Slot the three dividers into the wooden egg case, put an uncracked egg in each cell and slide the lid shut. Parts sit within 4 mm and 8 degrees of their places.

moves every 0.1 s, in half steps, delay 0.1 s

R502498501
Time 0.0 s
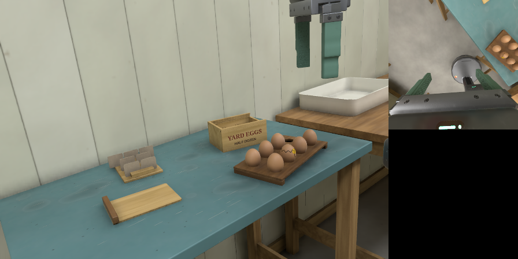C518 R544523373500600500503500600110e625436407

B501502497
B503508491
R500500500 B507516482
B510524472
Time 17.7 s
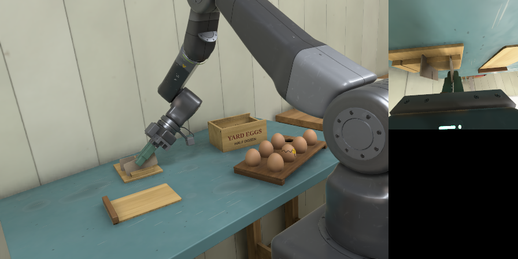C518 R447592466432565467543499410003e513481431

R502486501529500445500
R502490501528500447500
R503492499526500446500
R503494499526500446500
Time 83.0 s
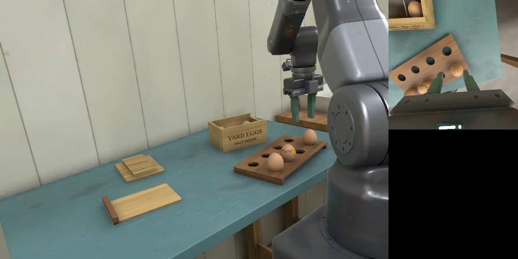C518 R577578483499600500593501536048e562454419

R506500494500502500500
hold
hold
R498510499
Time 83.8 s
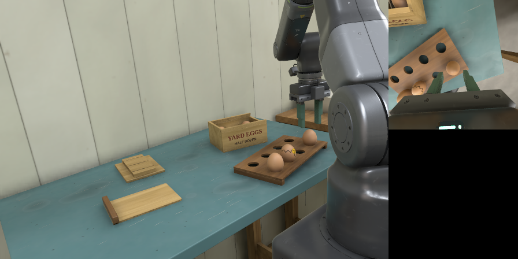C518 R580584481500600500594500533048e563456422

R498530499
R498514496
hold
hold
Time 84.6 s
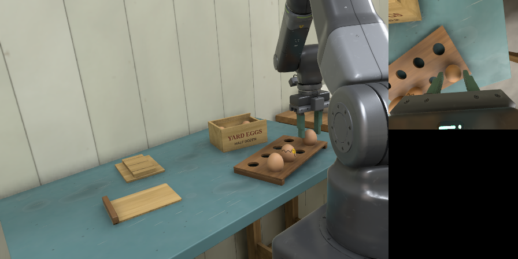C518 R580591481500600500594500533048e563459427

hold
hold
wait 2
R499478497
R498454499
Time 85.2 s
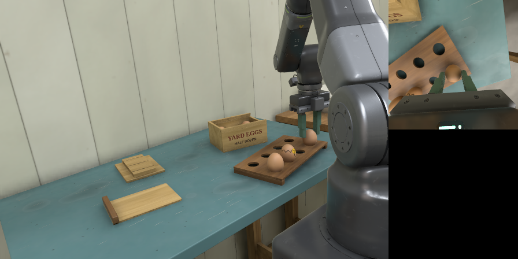C518 R580591481500600500594500533040e563459427

R496422499
R486404503
R459418518
R429450535
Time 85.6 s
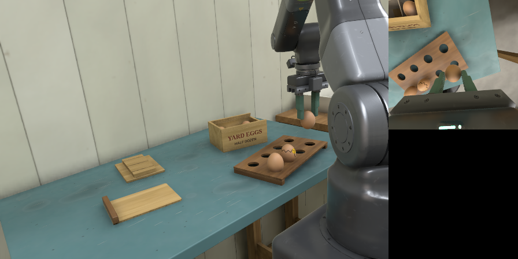C518 R578574482500600500594500533040e562452418

R405480550
R390494557
R385500558
R386502556
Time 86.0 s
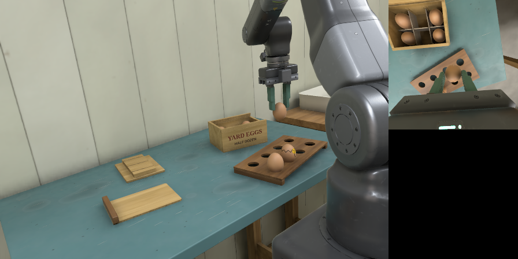C518 R557570494500600500594500533040e553454419

R391502555
R401500552
R425500537
R451498523
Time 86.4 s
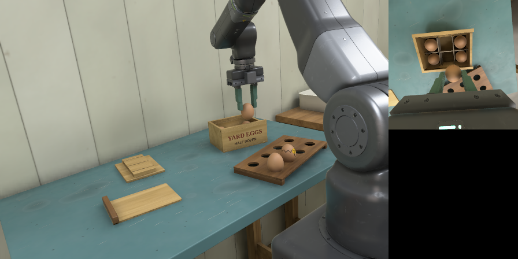C518 R535570506500600500594500533040e542462427

R477498509
R493498500
hold
R501498498
R501500498
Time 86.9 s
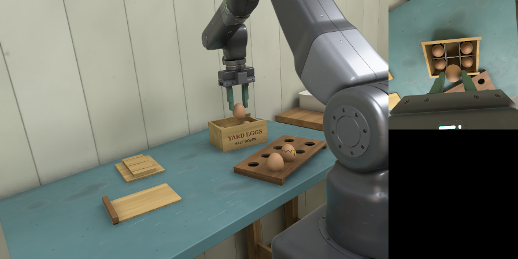C518 R530571508500600500594500533040e539465429

R501514498
R499532497
R499548497
R499556497
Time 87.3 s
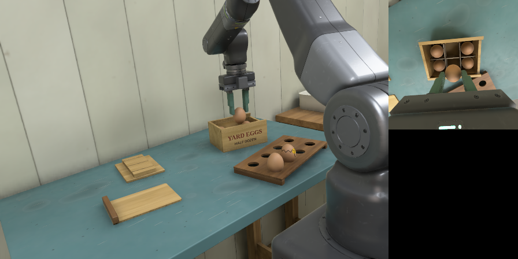C518 R530576508500600500594500533040e538466430

R502554497
R501544498
R499534497
R499526497500500500503
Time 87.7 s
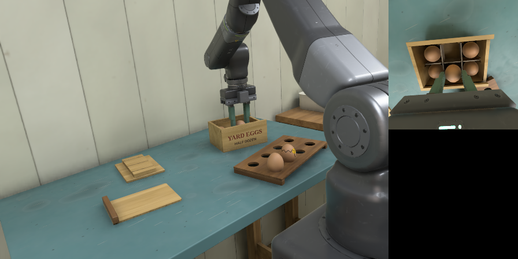C518 R530587508500600500594500533040e537471435

R499516497
hold
hold
hold
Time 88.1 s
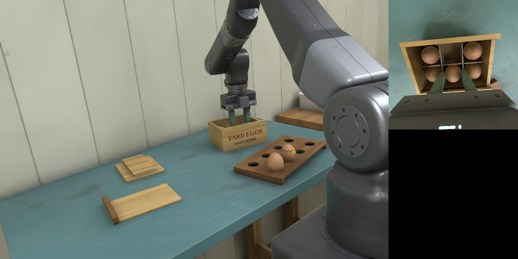C518 R530590508500600500594500533043e536473436

hold
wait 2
R499480497
R501460496
R503442488
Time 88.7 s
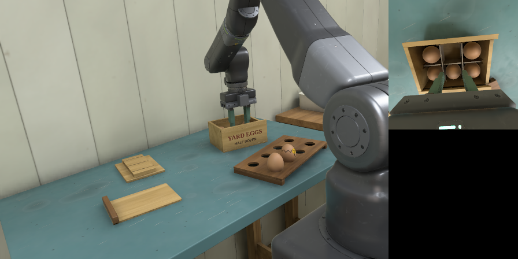C518 R530587508500600500594500533043e537472436

R506436473501500498505
R511452443
R517478413500500500500
R523496393
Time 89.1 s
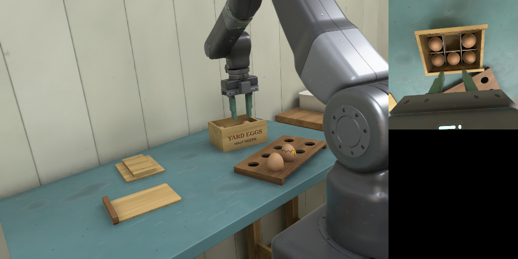C518 R532577500500600500594500533043e539463427

R526500385
R525502382
R525504382
R525504382
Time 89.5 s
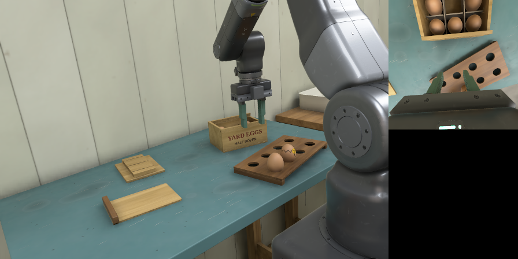C518 R537577476500600501594500533048e542452414

R524502384
R522502390
R521504399
R516502425
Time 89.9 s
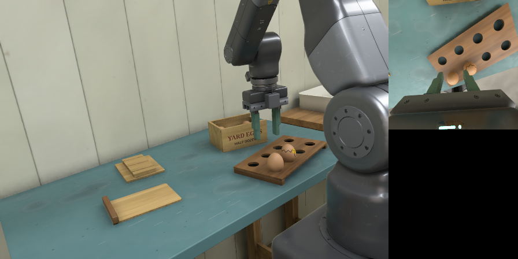C518 R542578452500600501594500533048e545444400

R510500452
R505500477
hold
hold
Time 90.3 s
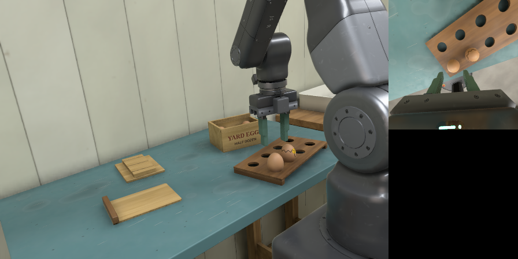C518 R544578443500600500594500533048e546441394

hold
hold
hold
R500512500
R500526500
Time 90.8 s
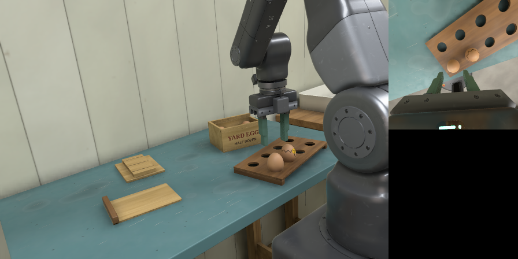C518 R544579443500600500594500533048e546441394

R500542500
R498548499
R499542497
R501530498
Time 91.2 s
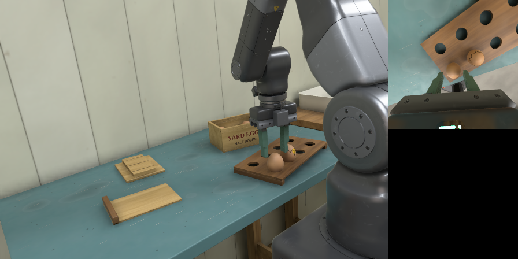C518 R543588443500600500594500533048e543445402

R501516498
hold
hold
R501498498502500501490
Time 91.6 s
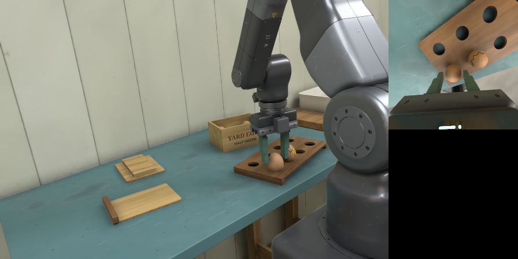C518 R544591443500600500594500533048e541447406

hold
hold
hold
hold
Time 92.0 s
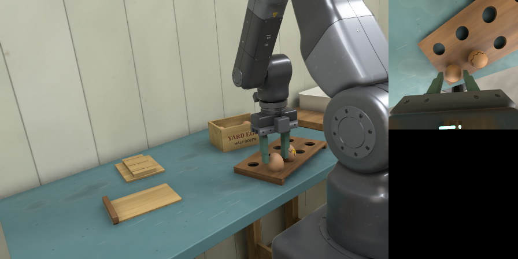C518 R544591443500600501594500533041e542447406

hold
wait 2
R499480497
R498456499
R499426502
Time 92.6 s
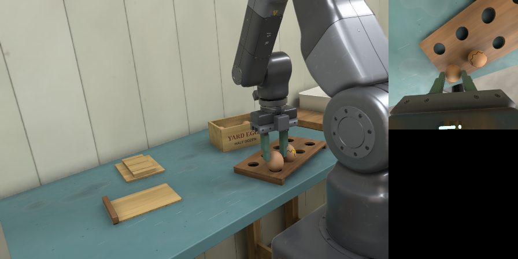C518 R544588443500600501594500533040e542447404

R499410509
R493420536
R484444568
R476474597
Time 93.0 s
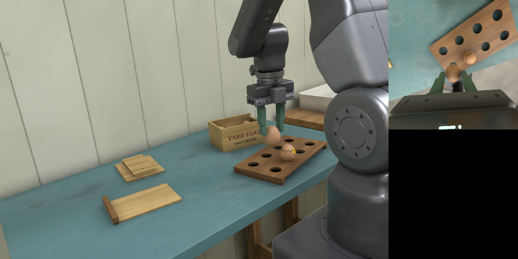C518 R542571449500600501594500533040e548440391

R474494612
R471502620
R469502619
R470500617
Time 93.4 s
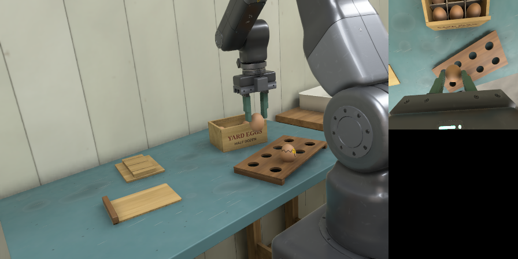C518 R537570473500600500594500533040e544446404

R472500618
R472500618
R470500617
R472500611
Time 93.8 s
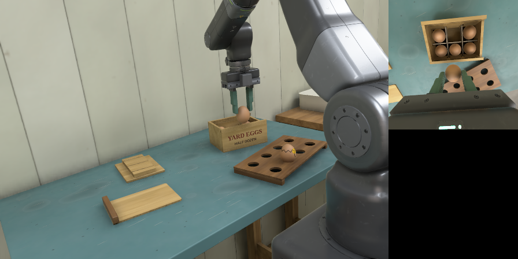C518 R531570499500600500594500533040e540457421

R476500602
R482498577
R488498547
R494496520
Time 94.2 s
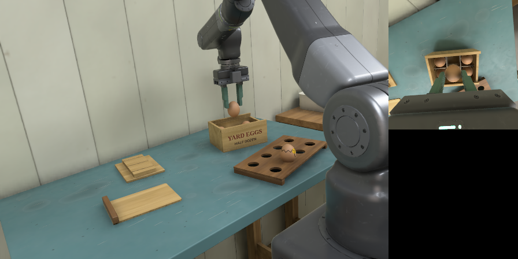C518 R526571519500600500594500533040e537471434

hold
hold
R499498497
R498500499
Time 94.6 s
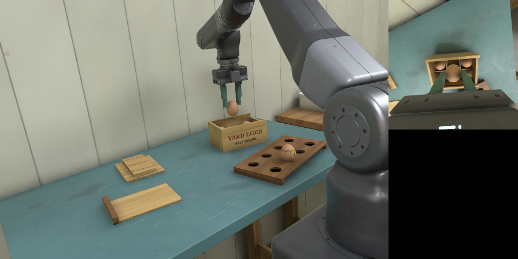C518 R526570520500600500594500533040e536473436

R498514499
R499532497
R501548496
R499556497
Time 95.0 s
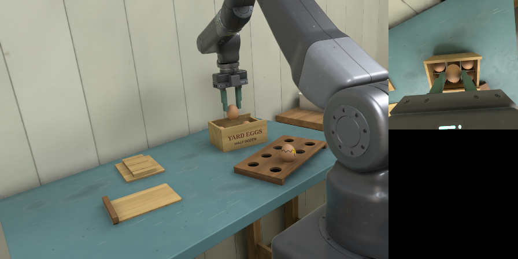C518 R526575521500600501594500533040e536475437

R499554497
R499546497
R501534496
R499526497500502500503
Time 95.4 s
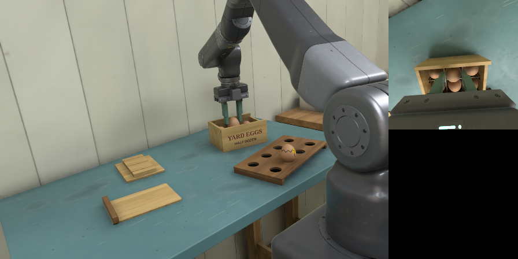C518 R526587521500600500594500533040e535480441

R501514498
R501504498500500500500
hold
hold
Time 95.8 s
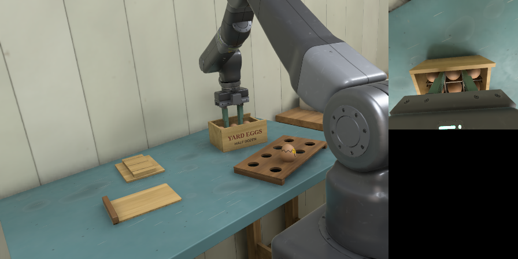C518 R526590520500600500595500533043e534482442

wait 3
R499478497
R498456496500498500500
R490436486500490500500
R480434472500478500500
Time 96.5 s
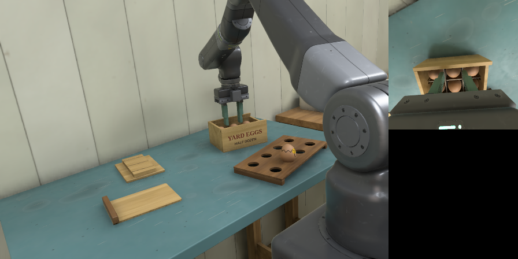C518 R526585520500600500594500533043e535479441

R460450452500460500500
R446476433500442500500
R438492423500434500500
R438496423500432500500
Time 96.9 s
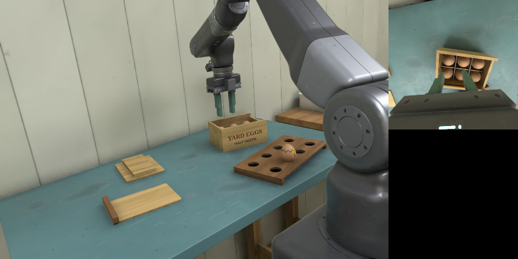C518 R518576511500600500581500558043e532470432

R438498423500432500500
R438498423500432500500
R438496423500434500500
R438496423500434500500
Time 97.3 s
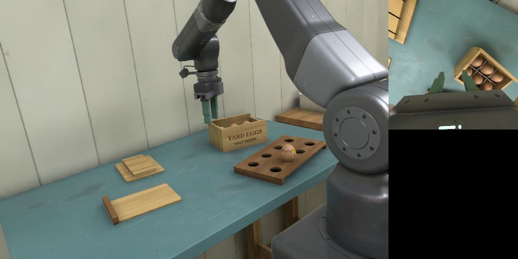C518 R505575495500600500542500591043e526463422

R438498423500432500500
R438498423500432500500
R438498423500432500500
R438498423500434500500
